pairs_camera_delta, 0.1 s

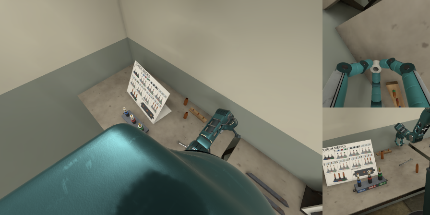R 428 146 808, 10 43 90, -99 -8 15, 18, tips 0 -17 152, 15 8 152, -16 9 152. Base. Camera 817, 0 -53 -85

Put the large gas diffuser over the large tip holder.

position x=-49 y=-8 z=-14 rotation rx=+0.0 ry=-5.4 rz=-7.8 grip=-15 thumb thumb_x=+0 thumb_y=+6 thumb_z=-3 index index_x=-6 index_y=-4 index_z=-3 middle middle_x=+8 middle_y=-5 middle_z=-4 | base forward=+0 left=+0 turn_left=+0.0
